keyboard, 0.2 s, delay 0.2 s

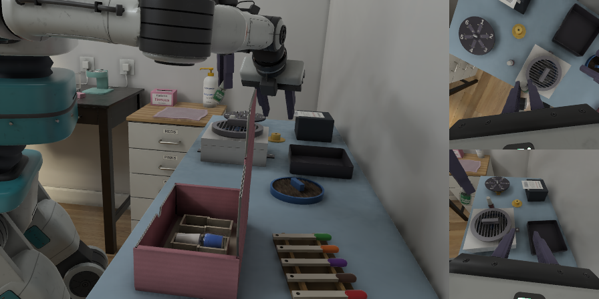R 141 197 926, 25 71 66, 94 0 -35, 50. L 10 159 1089, 5 100 3, 50 0 -86, 20. Base. Camera 344, 1 31 95, 100 -5 0

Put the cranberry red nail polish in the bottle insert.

L> x4 B -2 0 0.7
